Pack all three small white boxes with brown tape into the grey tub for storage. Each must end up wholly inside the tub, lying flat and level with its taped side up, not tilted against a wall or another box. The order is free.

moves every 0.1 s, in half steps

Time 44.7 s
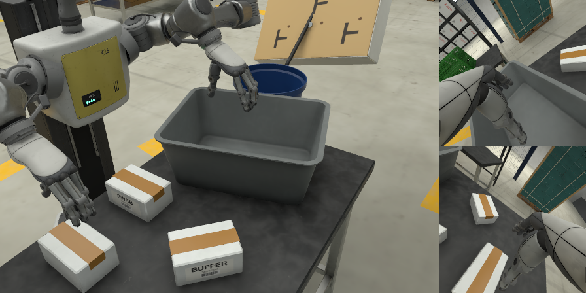C534 R417625391500600500582500443104t509490633i525612635m507613635r489613631e307586410 L499613473500600500418500557104t509510633i525388635m506387635r489387631e513582569

R497498503 L500498503
E491499
E468497
E435494
E401492
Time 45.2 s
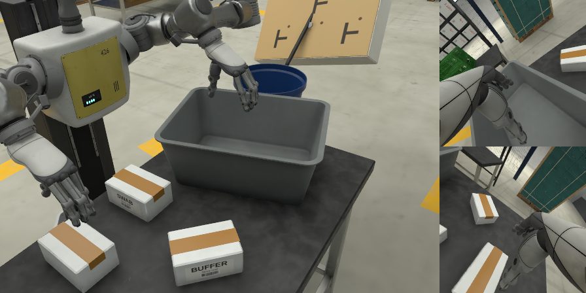C534 R417625391500600500582500443104t509490633i525612635m507613635r489613631e307586410 L499613473500600500418500557104t509510633i525388635m506387635r489387631e513582569

E373489
E358488
R498498504 E356487
E369489
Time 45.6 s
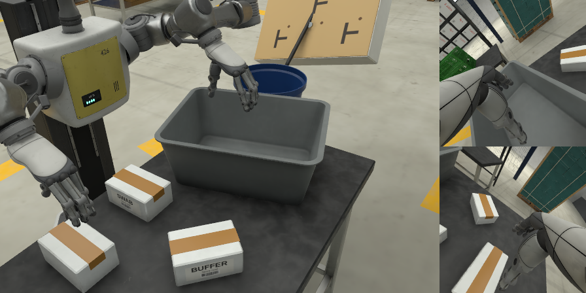C534 R417625391500600500582500443104t509490633i525612635m507613635r489613631e307586410 L499613473500600500418500557104t509510633i525388635m507387635r489387631e513582569

E394491
E430494
hold
hold
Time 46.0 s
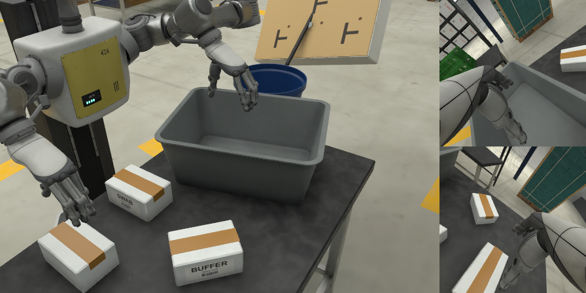C534 R417625391500600500582500443104t509490633i525612635m507613635r489613631e307586410 L499613473500600500418500557104t509510633i525388635m506387635r489387631e513582569

hold
hold
hold
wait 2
E510500
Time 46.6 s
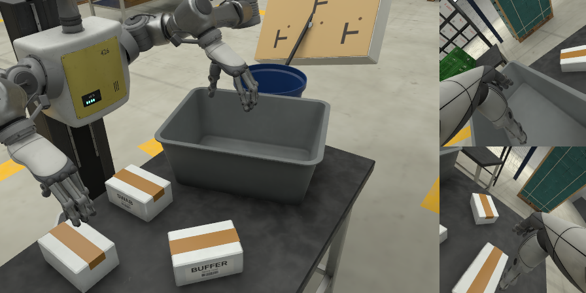C534 R417625391500600500582500443104t509490633i525612635m507613635r489613631e307586410 L499613473500600500418500557104t509510633i525388635m506387635r489387631e513582569

E533498
E566496
E600494
E628493
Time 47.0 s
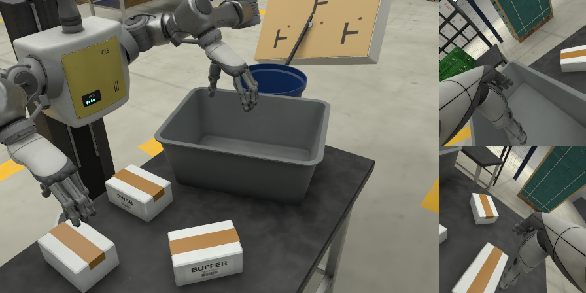C534 R417625391500600500582500443104t509490633i525612635m507613635r489613631e307586410 L499613473500600500418500557104t509510633i525388635m506387635r489387631e513582569

E645492
E651492
E643493
E624494
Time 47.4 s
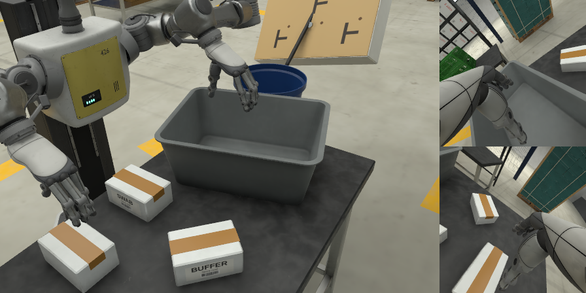C534 R417625391500600500582500443104t509490633i525612635m507613635r489613631e307586410 L499613473500600500418500557104t509510633i525388635m506387635r489387631e513582569

E593495
E556497
hold
hold
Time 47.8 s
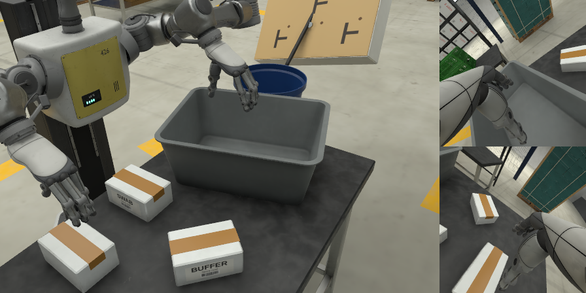C534 R417625391500600500582500443104t509490633i525612635m507613635r489613631e307586410 L499613473500600500418500557104t509510633i525388635m506387635r489387631e513582569

hold
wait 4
Rt500496499i500506498m500502499
Rt498487494i500516491m500511494r500506497
Rt498478488i500525483m500519488r500517490
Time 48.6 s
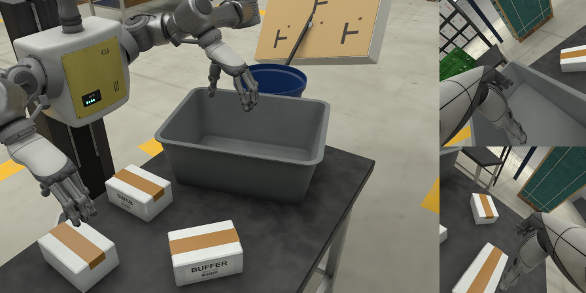C534 R417625391500600500582500443104t508486632i525618633m507616634r489614631e307586410 L499613473500600500418500557104t509510633i525388635m506387635r489387631e513582569

Rt498476485i500523482m500525481r500525482
Rt498483488i500518483m500516485r500524480
Rt499491492i500508491m500509491r500514487
Ri500503496m500506495r500507493
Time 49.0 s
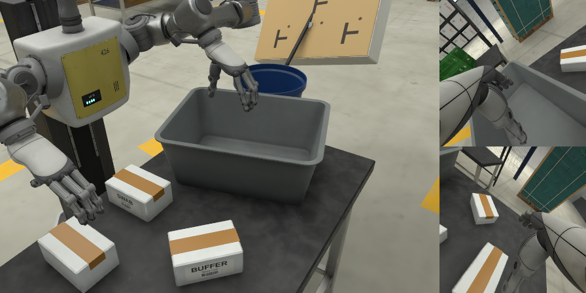C534 R417625391500600500582500443104t506462617i525642612m507638616r489641610e307586410 L499613473500600500418500557104t509510633i525388635m506387635r489387631e513582569

Rr500502498
R498498504i500497503m500499502r500498502 L501498504
R501500514500498500500t500504503i500494506m500493507r500493506 L510494510
R507504528500494500500t501508505i500491508m500489509r500490509 L524488514
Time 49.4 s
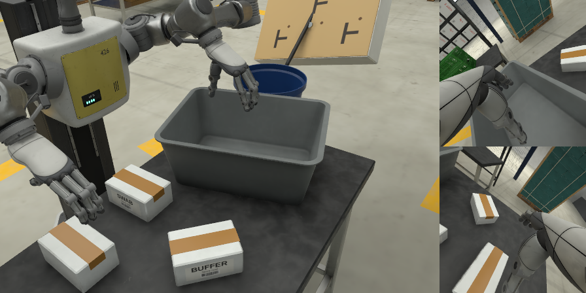C534 R417625392500600500582500443104t506461615i525640614m507639616r489640611e307586410 L500613474500600500418500557104t509510633i525388635m507387635r489387631e513582570

R511506537500486500500t501509509i500489509m500488509r500489510 L542482521
R514508540499478498500t501512509i500489509m500489509r500489509 L558478528
R513508543499470498500t501512507i500489509m500495504 L574470536
R512510544500466500500t500504503i500496504m500495504r500495504 L586464539
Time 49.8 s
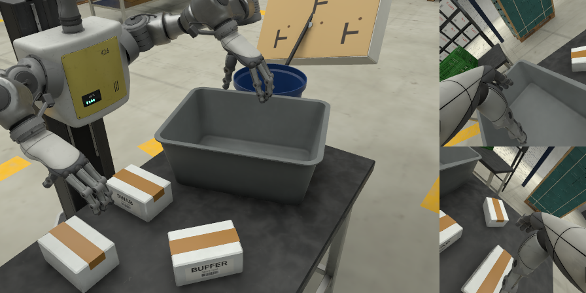C534 R420628400500600500590500456104t507474625i525627626m507626627r489627622e308589409 L511609479500600500418500557104t509510633i525388635m507387635r489387631e514581577

R512510544500464500500t500500501i500496503r500497503 L592464542
R515512545500462500500t500497499 L596466544
R515512545500462500500t500499499 L597468546
R515512544500462500500t500501499r500499500 L597468546e498492537
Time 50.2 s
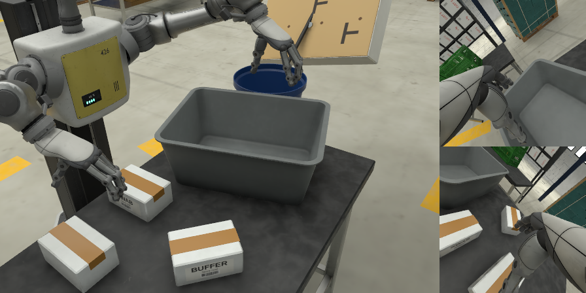C534 R423630408500600499598500482104t507475626i525623628m507624629r489624625e311594407 L531602487499600500418499557104t509510633i525388635m506387635r489387631e515581587

R513512546502462499500t501504501 L596470544
R513512546502462499500t500502501i500498501m500499501 L596470544
R513512543500462500500t499505502i500496501m500498500 L596474544
R515514545501462502500t500501500i500500499m500500499 L595476543
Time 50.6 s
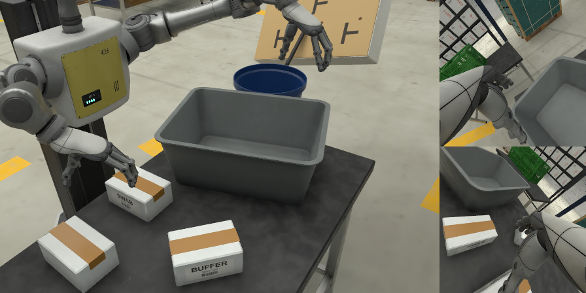C534 R426633417500600499600500509104t507478627i525622629m507623629r489624625e315600404 L551596496499600500418499558104t509510633i525388635m506387635r489387631e514580592

R515514544501462502500t500501500i500501500m500501500 L584484539
R513514543500462500500i500503499m500501500 L569488533
R513514543500462500500i500501500 L550492525499498498500
R513516543502464499500 L534496517
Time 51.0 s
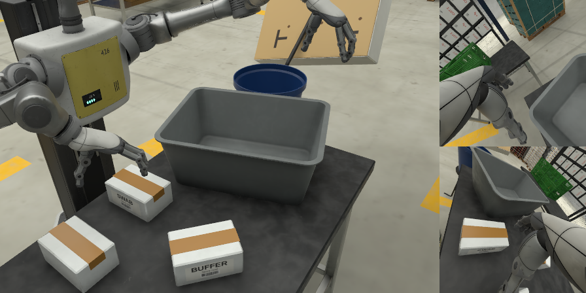C534 R429637426500600499593500537104t508479627i525623629m507623629r489624625e323608401 L567593503499600500418499557104t509510633i525388635m506387635r489387631e514580593

R513516543502464499500 L516498510
R512518541500462500500 L504498505
R512518541500462500500
R512520541501462502500
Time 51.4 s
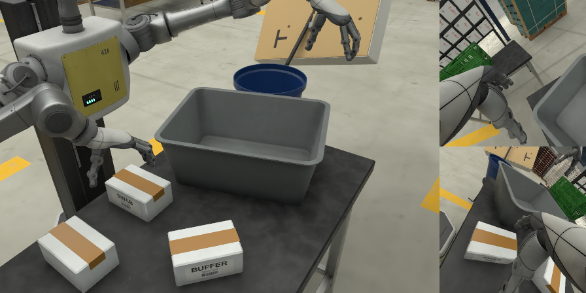C534 R432641435500600500580500560104t508479627i525623629m507623629r489624625e332615398 L569593504500600500418500557104t509510633i525388635m507387635r489387631e514580593

R512520539501464502500
R513520536500468500500
R510520533500474500500
R509520531500478500500
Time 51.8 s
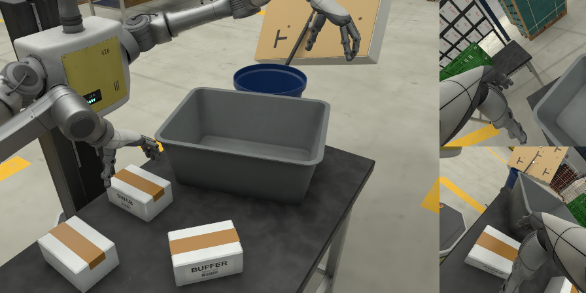C534 R435645442500600500563500577104t508479627i525623629m507623629r489624625e342621397 L569593504500600500418500557104t509510633i525388635m506387635r489387631e514580593

R507522528502484499500
R504520522502492499500
R503512513
R501502507
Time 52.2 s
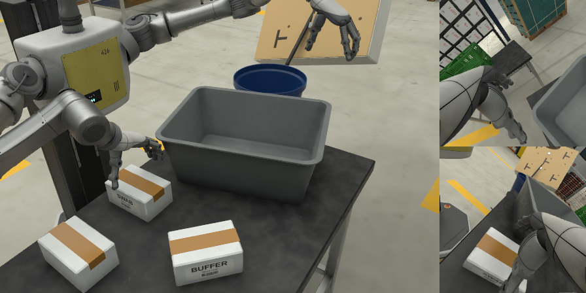C534 R436649446500600501557499582104t508479627i525623629m507622629r489624625e345625398 L569593504500600500418500557104t509510633i525388635m507387635r489387631e514580593

Rm500502499
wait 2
Rm499502499
hold
L497496502
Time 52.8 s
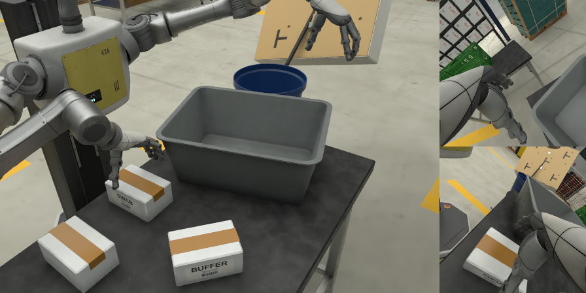C534 R436649447500600500557500582104t508479627i525623629m507623629r489624625e346625398 L569593504500600500418500557104t509510633i525388635m506387635r489387631e514580593

hold
hold
hold
R501508502
R501518502498500501500
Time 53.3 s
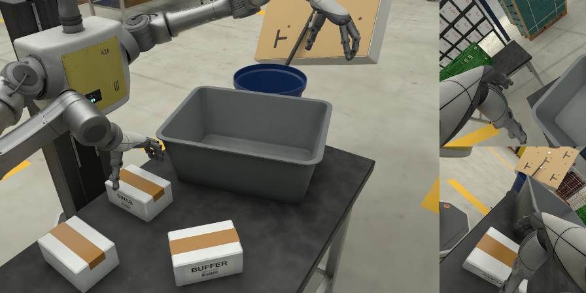C534 R437651447500600500557500582104t508479627i525623629m506624628r489624625e346625398 L569593504500600500418500557104t509510633i525388635m506387635r489387631e514580593

R498530501m500500501
R498536501m500499501
R498536501
R498530501
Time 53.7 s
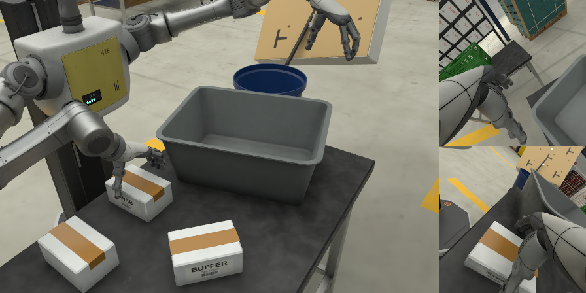C534 R437658447499600500557500582104t508479627i525623629m506624629r489624625e345629399 L569593504500600500418500557104t509510633i525388635m506387635r489387631e514580593

R498522501
R498516501
R498508501
R498502501
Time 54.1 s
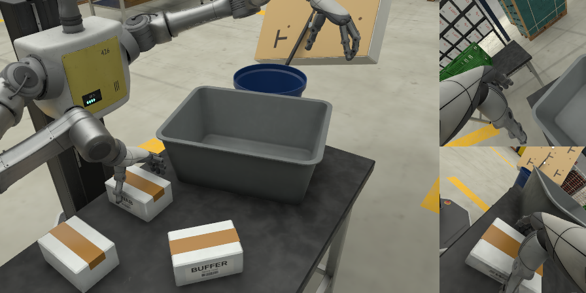C534 R437661446500600500557500582104t508479627i525623629m506624629r489624625e344631399 L569593504500600500418500557104t509510633i525388635m506387635r489387631e514580593

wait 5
R498496504
hold
hold
hold
Rt500502500i500496502m500496502r500497502
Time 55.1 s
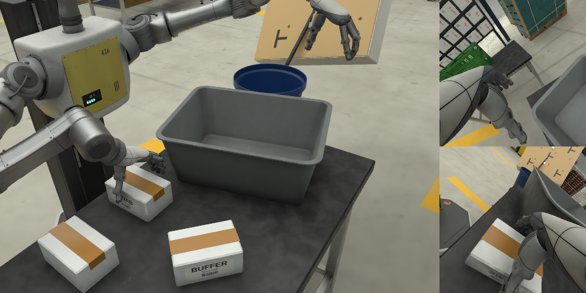C534 R437661447500600500557500582104t508479627i525623629m506624629r489624625e344631399 L569593504500600500418500557104t509510633i525388635m506387635r489387631e514580593

Rt501505503i500493505m500492505r500493504
Rt501508505i500490506m500489506r500490506
Rt501510506i500489505m500488504r500489505
Rt500504502i500488503m500488502r500489503
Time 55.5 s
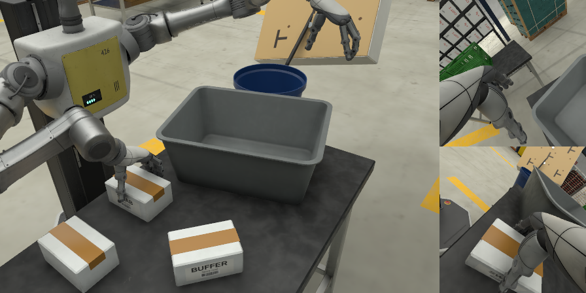C534 R437661447500600500557500582104t508486632i525613634m506613635r489614631e344631399 L569593504500600500418500557104t509510633i525388635m507387635r489387631e514580593

Ri500489501m500489500r500489501
Rt500499499i500501500m500489500r500489500
Rt500504501i500501500m500501500r500495500
Rt500513503i500497501m500502500r500499500
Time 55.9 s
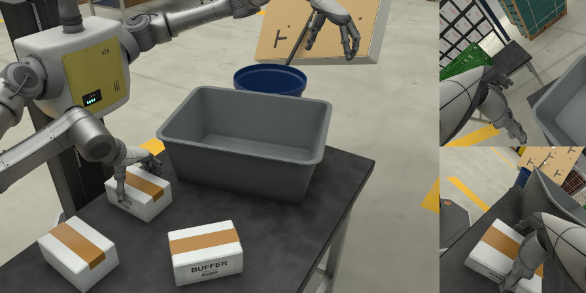C534 R437661447500600500557500582103t508487632i525609636m506604635r489603631e344631399 L569593504500600500418500557104t509510633i525388635m507387635r489387631e514580593

Rt500520505i499490502m500501500r500499500
R498498501t500520504i500491501m500496500
Rt500520504i500488501m500492500r500496500
Rt499518503
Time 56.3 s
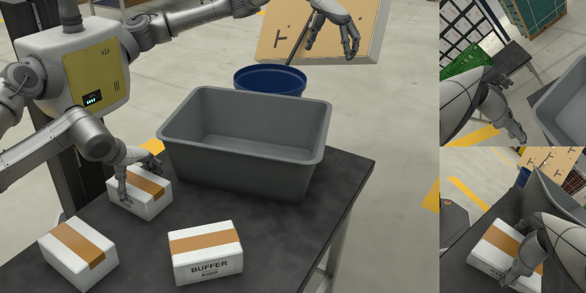C534 R437661447499600499557501582096t509492633i525604636m506604635r489604631e344631399 L569593504500600500418500557104t509510633i525388635m507387635r489387631e514580593

Rt499517503r500494501
Rt499518503
R498492501t499518503
R498480501t499518503r500495500
R498462501t499518503r500496500
R498442501t499518503i499491501
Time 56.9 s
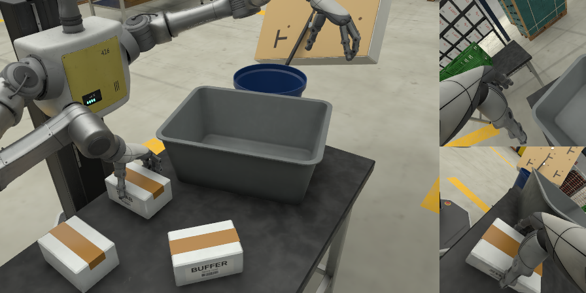C534 R436657447500600500557500582096t509492633i525604636m506604635r489604631e345629399 L569593504500600500418500557104t509510633i525388635m506387635r489387631e514580593

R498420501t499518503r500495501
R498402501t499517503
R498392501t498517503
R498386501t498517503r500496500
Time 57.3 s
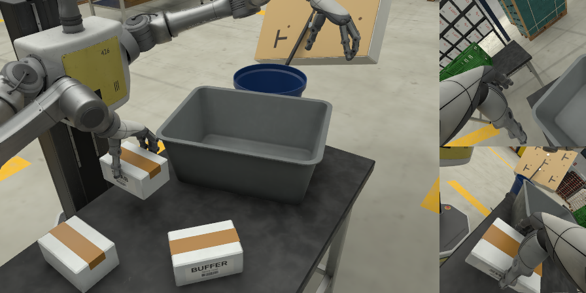C534 R436639447500600500557500582096t509491633i525604636m506604635r489604632e348619397 L569593504500600500418500557104t509510633i525388635m506387635r489387631e514580593

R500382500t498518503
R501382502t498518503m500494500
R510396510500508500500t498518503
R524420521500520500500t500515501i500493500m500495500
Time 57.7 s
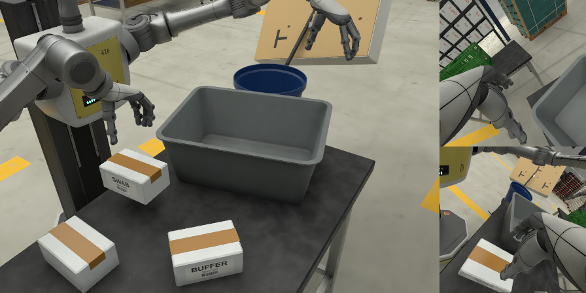C534 R437616447500600499559500581075t511506636i524596637m506599635r489600632e355606396 L569593504500600500418500557104t509510633i525388635m506387635r489387631e514580593

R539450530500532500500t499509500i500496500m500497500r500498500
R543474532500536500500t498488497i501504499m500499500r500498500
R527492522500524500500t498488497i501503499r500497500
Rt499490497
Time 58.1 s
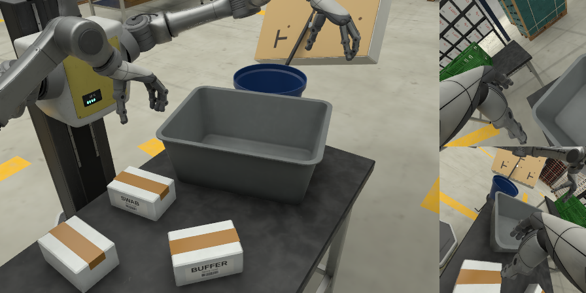C534 R445609453499600499574501567077t511503635i525597636m506596635r489598632e363600396 L569593504500600500418500557104t509510633i525388635m506387635r489387631e514580593

Rt500499499
R497498500500500500500i500504500m500504500r500504500
R498488501t500497500i500508500m500507500r500507500
R500474503t499494500i500510500m500510500r500510500
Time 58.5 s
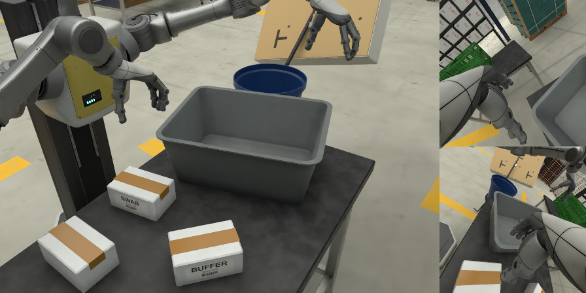C534 R445608453499600500575501566083t510501634i525600636m506600635r489601632e363600396 L569593504500600500418500557104t509510633i525388635m507387635r489387631e514580593

R498452501t498491500i500509500m500511500r500510500
R498432501t498490499i500510499m500511499r500511499
R497412502t499490496i500511496m500511497r500511497
R497398502t499490494i500511494m500511495r500511495
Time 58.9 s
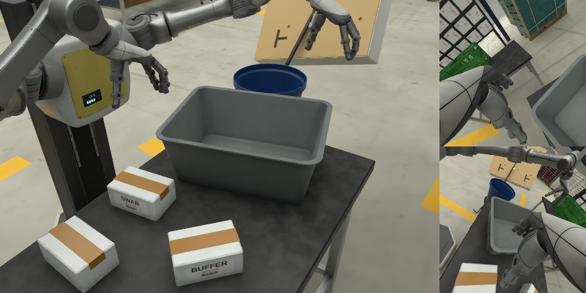C534 R445595453499600500575501566104t509489633i525614634m506614634r489614631e367593397 L569593504500600500418500557104t509510633i525388635m506387635r489387631e514580593

R493410498500498500500t499491495i500509495m500510495r500509495
R488440491500494500500i500507495r500506496
R485502484500488500500m500503498
R484564482500484500500
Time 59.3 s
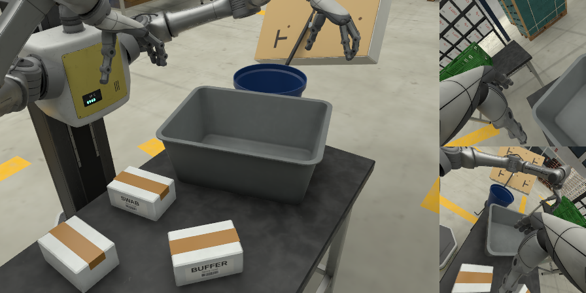C534 R443583451499600499572501569104t508481629i525623629m506623629r489623625e369587398 L569593504500600500418500557104t509510633i525388635m506387635r489387631e514580593

R485604484500482500500
R485614487500482500500t500499499
R487614490500482500500
R488612491500482500500
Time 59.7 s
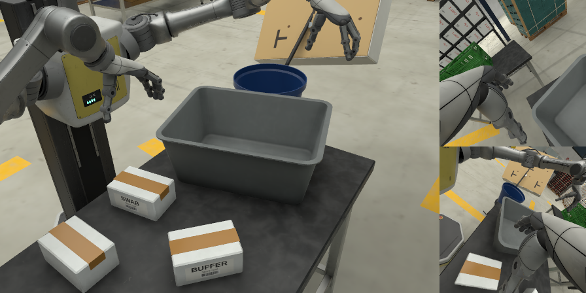C534 R441606448499600500562501578104t508480627i525623628m506623629r489623625e361602396 L569593504500600500418500557104t509510633i525388635m506387635r489387631e514580593

R489610493500482500500
R491610495502482499500
R493608495499484498500
R495604497499484498500
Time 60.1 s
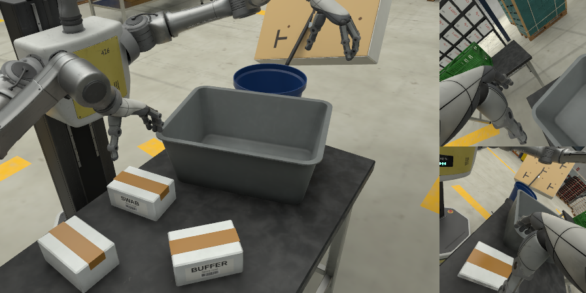C534 R439630446500600500552500586104t508480627i525623628m506623629r489623625e355617396 L569593504500600500418500557104t509510633i525388635m507387635r489387631e514580593

R495590497500486500500
R493590501498488504500
R495590504r501487508
R498582507m501502500r502477514 L506504501
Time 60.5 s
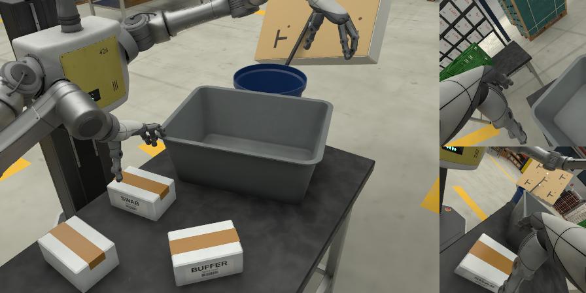C534 R439641445510599507546489588104t508479627i525623628m506623629r486648607e348627398 L568593504500600500418500557104t509510633i525388635m507387635r489387631e514580593

R500568510483494524500r503469521
R501552512r502458528 L507502505
Rm500499500r502454534 L504500505
Rr501444537 L501498502
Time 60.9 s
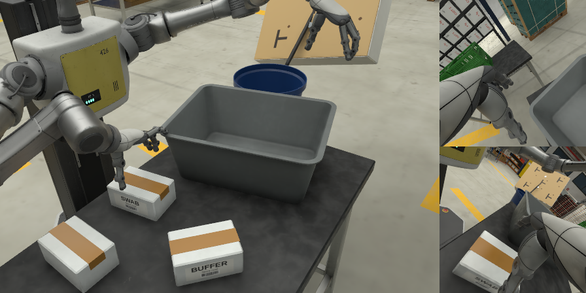C534 R439645445512599511545485588104t507478628i525623628m506624629r488661594e346630399 L569593504500600500418500557104t509510633i525388635m506387635r489387631e514580593

Rr501442539
R497516510r501438539 L501500502
R497496510r501437538
R498474507r501437537
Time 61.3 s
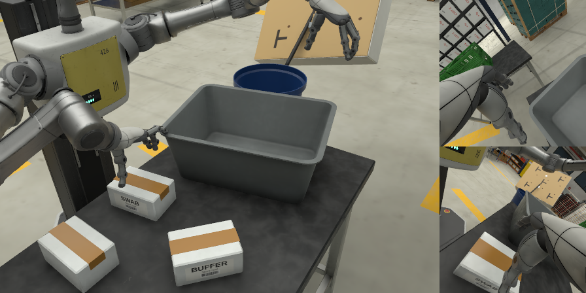C534 R439643446510599509545487589104t508479627i525623628m506623629r487656599e348629398 L569593504500600500418500557104t509510633i525388635m506387635r489387631e514580593

R494462499r501440532
R489458489r502445525
R481460476r502453516 L496496498
R479472473m500502500r502468506 L495496497
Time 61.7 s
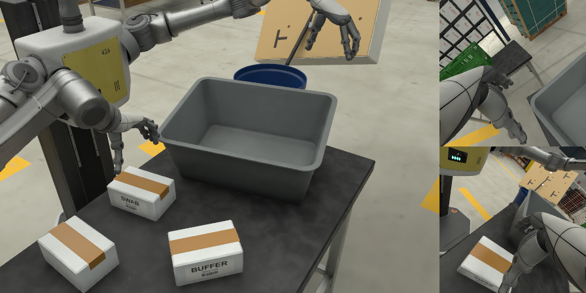C534 R438634444504600503544495590104t508480628i525623628m506622629r488602630e352621397 L569593504500600500418500557104t509510633i525388635m506387635r489387631e514580593

R484474477r501507499
R491482489r500522496
R496490498r500527495
Rr500517496 L500500503
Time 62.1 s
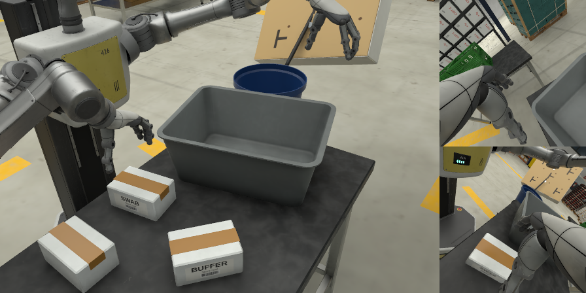C534 R435631440501600500544499590104t508479627i525623628m506623629r489616627e351617396 L569593504500600500418500557104t509510633i525388635m506387635r489387631e514580593

hold
R498500501
R498508501
R498520501
